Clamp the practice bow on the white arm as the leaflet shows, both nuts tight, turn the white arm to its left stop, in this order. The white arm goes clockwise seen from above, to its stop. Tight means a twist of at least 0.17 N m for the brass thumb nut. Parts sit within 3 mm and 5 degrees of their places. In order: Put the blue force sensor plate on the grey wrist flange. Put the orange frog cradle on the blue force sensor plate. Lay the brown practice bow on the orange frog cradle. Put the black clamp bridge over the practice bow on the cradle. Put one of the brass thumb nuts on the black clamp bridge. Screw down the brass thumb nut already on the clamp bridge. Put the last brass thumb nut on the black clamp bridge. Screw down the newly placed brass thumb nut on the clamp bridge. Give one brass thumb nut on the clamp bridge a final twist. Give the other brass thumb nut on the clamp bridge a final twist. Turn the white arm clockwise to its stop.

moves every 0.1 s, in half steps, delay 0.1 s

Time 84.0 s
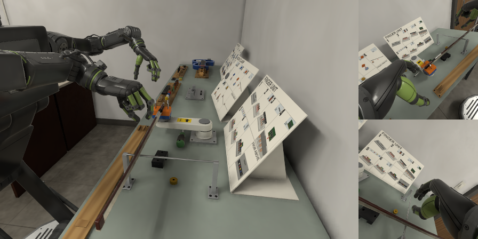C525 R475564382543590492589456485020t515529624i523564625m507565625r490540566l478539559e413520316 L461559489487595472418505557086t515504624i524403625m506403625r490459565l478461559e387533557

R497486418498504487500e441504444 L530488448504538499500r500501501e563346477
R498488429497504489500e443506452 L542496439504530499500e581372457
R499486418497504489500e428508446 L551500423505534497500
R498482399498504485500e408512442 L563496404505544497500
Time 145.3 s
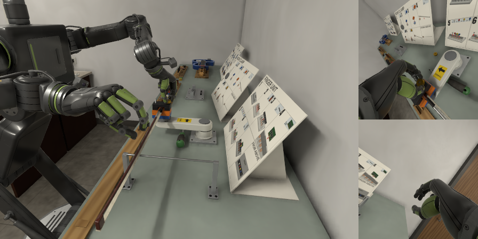C525 R478553345569570481567428482020t515529624i523564625m507565625r490540566l478539559e363526321 L489575462500600500434500425016t516468624i524438625m506436626r490460562l479460556e453509517

L496498501498610499500t501486495r500500497l500500498e479486588
L496498501498612499500t500487496i499507498m500509497l500500498
L496498501498612499500t500488496i499506498m500508497r500499497l500499498
L496498501498604499500l500499498e470514583
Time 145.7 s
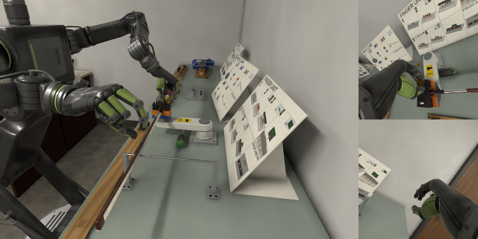C525 R478553345569570481568428482020t515529624i523564625m507565625r490540566l478539559e363526321 L489575462500600500400500497016t516469624i524438625m506437626r490460559l479460553e448509537

L495498503498592499500t500488497e472504561
L495498503498586499500r499499499l500499499
L495498503498578499500e485508529
L497498503498570499500
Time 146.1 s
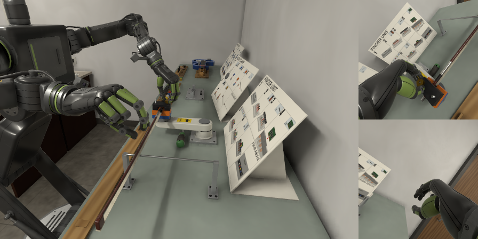C525 R478553345569570481568428482020t515529624i523564625m507565625r490540566l478539559e363526321 L489575462500600500421500562017t515469624i524438625m507436626r490459557l478459551e443510548

L499498504500566500500t500490497i499505498m500508497r500498499
L499498502499566502500e507548504
L499498502499570502500e513572498
L499498504498574499500e516582488
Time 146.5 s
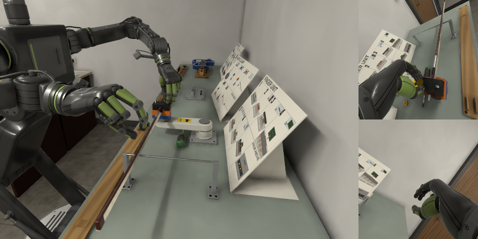C525 R478553345569570481567428482020t515529624i523564625m507565625r490540566l478539559e363526321 L489575462500600501461499592017t515469624i524439625m507437626r490457556l478458551e444519549

L499500504498582499500t500488497i499505499e522576467
L499500504500594500500t500488496m499508497
L499500504500604500500
L499500504500608500500
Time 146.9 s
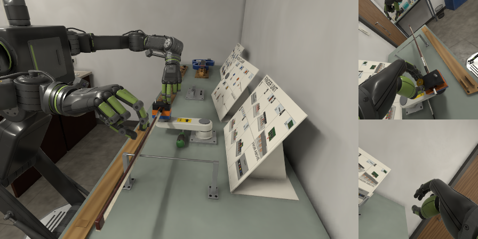C525 R478553345569570481568429482020t515529624i523564625m507565625r490540566l478539559e363527321 L489575462500600500526500597017t515469624i524438625m506437626r490457556l478458551e450531538

L499498504500612500500t500494498i499503499m500504498
L499498504502612499500t500499500i500501500m501500500e528484373
L497496503502570499500t500502500i500498500m501498500
L497496503502484499500t500504500i500496500m500496500
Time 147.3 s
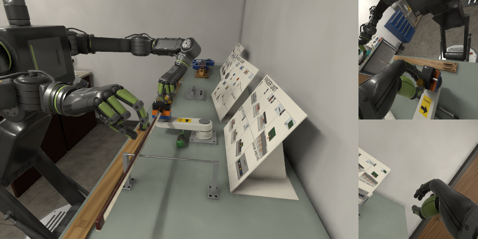C525 R478553345569570481567428482020t515529624i523564625m507565625r490540566l478539559e363526321 L489575462500600499587501549019t516470624i524438625m506436626r490457556l478458551e455530517

L498498506502416499500i500496500m500496500
L498496508501390498500e472506613
L497496503500386500500i500498500r500502504l500501501e465496607
L498494499498390499500l501502505
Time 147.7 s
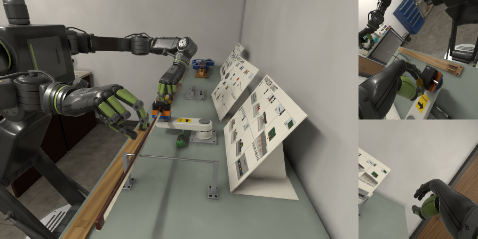C525 R478553346569570481567428482020t515529624i523564625m507565625r490540566l478539559e363526321 L489575463500600501546499589026t516473624i524434625m507432626r490457556l478459551e450531538

L499496498499396498500r500501503e466468575
L497496497499410498500t499501500r500500502
L496496499498418499500r500500502l500500503
L496498501498424499500l500500502e486464519
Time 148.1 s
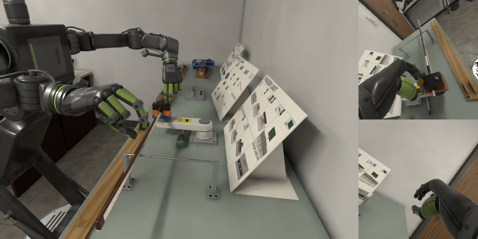C525 R478553345569570481567428482020t515529624i523564625m507565625r490540566l478539559e363526321 L489575462500600501474499597027t515474624i524433625m507432626r490459560l479461556e444524550

L498496501498426499500r500500502l500500502
L496496499498426499500r500500502l500500502e500462494
L496498499500424500500r500500502
L498498499500418500500r500500502
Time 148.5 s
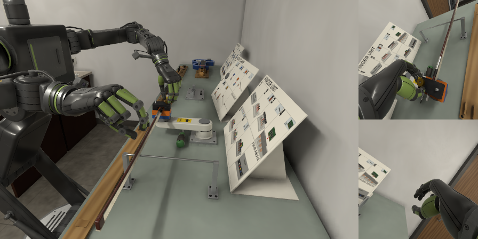C525 R478553345569570481567428482020t515529624i523564625m507565625r490540566l478539559e363526321 L488575462500600500427500568027t515474624i524433625m507432626r490459563l478461559e444517549

L500498500500410500500e524484453
L499496498500402500500r500501501
L498498499500394500500r500501501e535486414
L500500500500388500500r500501501
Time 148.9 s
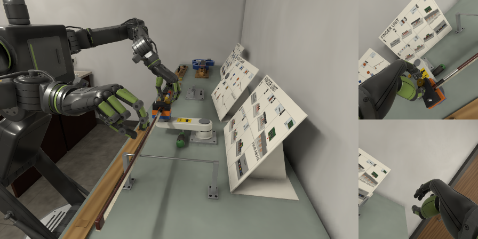C525 R478553345569570481567428482020t515529624i523564625m507565625r490540566l478539559e363526321 L489575462500600499400500505027t515474624i524433625m507432626r490459565l478461559e450514536

L499500502501388502500t500497500i500505500m500506499e529500398
L499502504501388502500r500500501
L497502503501394502500t500497501i500505500m500506500e513490406
L495502503501430502500t500497501m500499500e503476430
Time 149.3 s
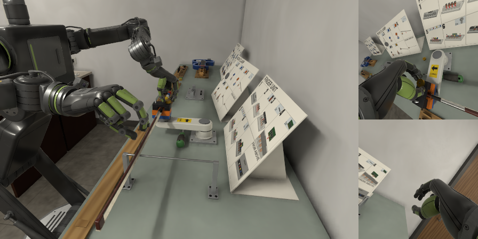C525 R478553345569570481568429482020t515529624i523564625m507565625r490540566l478539559e363526321 L489575462501600499429500430021t515472624i524437625m507436625r490460566l478461559e454514516

L496498501502472501500t500501500i500501500m500501500
L495498503t501495498i499503499m499504498r500500499
Lt501490496i499506498m499507497r500500497l501500497
L497498503500504500500t500494498i499504498m500505498
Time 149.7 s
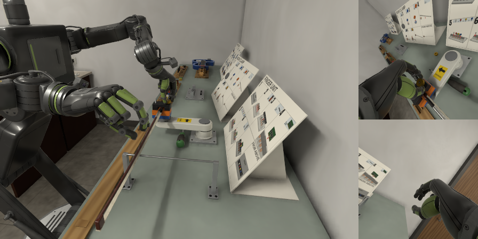C525 R478553345569570481567428482020t515529624i523564625m507565625r490540566l478539559e363526321 L489575462500600500445500416019t515471624i524437626m506436625r490460566l478461559e454512512

L498498501500542500500t500493499i499505499r500500497
L496498501498586499500t500491498i499505499m500505499r500500497l501500498
L496498501498606499500t500490498i499506499r500500497l501500498e484486585
L496498501500612500500t500490497i499507498m500506498r500500497l500500498
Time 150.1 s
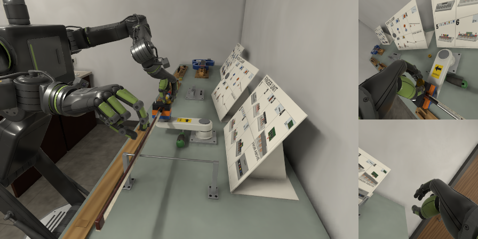C525 R478553345569570481567428482020t515529624i523564625m507565625r490540566l478539559e363526321 L489575462500600500416500446018t515470624i524437626m506437625r490460562l479461556e452509524

L496498501500610500500t500488496i499508497m500507497r500500497l500500498
L496498501498610499500t501487496l500500498e467510593
L496498501498602499500m499508497r500499498l500499498
L495498503498590499500t501486496e474504553
